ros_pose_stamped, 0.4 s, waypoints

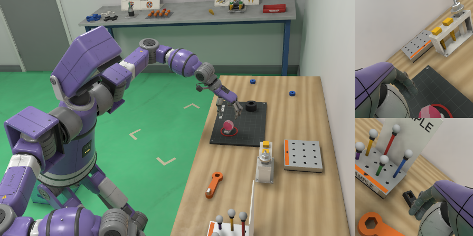R 567 -280 105, -1 0 -100, 94 35 -1, 42, tips 15 19 124, 24 76 125, 6 75 125, -10 40 66. L 432 496 106, 0 -1 -100, -99 -10 0, 55, tips 15 -12 124, 23 -82 125, 6 -82 125, -10 -40 66. Base. Camera 952 -697 970, -46 69 -55, 87 49 -12
right_pose: {position: {x: 0.5665, y: -0.2802, z: 0.1046}, orientation: {x: -0.569, y: -0.822, z: 0.004, w: 0.001}}
right_gripper: {position: 0.0419}
right_thumb: {thumb_x: 0.0152, thumb_y: 0.0185, thumb_z: 0.1243}
right_index: {index_x: 0.0236, index_y: 0.0756, index_z: 0.1255}
right_middle: {middle_x: 0.0065, middle_y: 0.0753, middle_z: 0.1253}
right_ring: {ring_x: -0.0101, ring_y: 0.0403, ring_z: 0.0662}
left_pose: {position: {x: 0.4317, y: 0.4959, z: 0.1065}, orientation: {x: 0.742, y: -0.670, z: 0.003, w: 0.001}}
left_gripper: {position: 0.0547}
left_thumb: {thumb_x: 0.0152, thumb_y: -0.0120, thumb_z: 0.1244}
left_index: {index_x: 0.0235, index_y: -0.0819, index_z: 0.1252}
left_middle: {middle_x: 0.0062, middle_y: -0.0816, middle_z: 0.1253}
left_ring: {ring_x: -0.0100, ring_y: -0.0402, ring_z: 0.0661}
base: {forward: 0.0000, left: 0.0000, turn_left: 0.000}

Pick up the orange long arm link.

right_pose: {position: {x: 0.5698, y: -0.2810, z: 0.0668}, orientation: {x: -0.565, y: -0.825, z: -0.002, w: 0.000}}
right_gripper: {position: 0.0427}
right_thumb: {thumb_x: 0.0151, thumb_y: 0.0177, thumb_z: 0.1244}
right_index: {index_x: 0.0236, index_y: 0.0762, index_z: 0.1255}
right_middle: {middle_x: 0.0065, middle_y: 0.0756, middle_z: 0.1254}
right_ring: {ring_x: -0.0103, ring_y: 0.0403, ring_z: 0.0664}
left_pose: {position: {x: 0.4317, y: 0.4958, z: 0.1064}, orientation: {x: 0.742, y: -0.671, z: 0.003, w: 0.001}}
left_gripper: {position: 0.0548}
left_thumb: {thumb_x: 0.0154, thumb_y: -0.0113, thumb_z: 0.1244}
left_index: {index_x: 0.0235, index_y: -0.0819, index_z: 0.1251}
left_middle: {middle_x: 0.0062, middle_y: -0.0815, middle_z: 0.1253}
left_ring: {ring_x: -0.0100, ring_y: -0.0404, ring_z: 0.0667}
base: {forward: 0.0000, left: 0.0002, turn_left: 0.000}
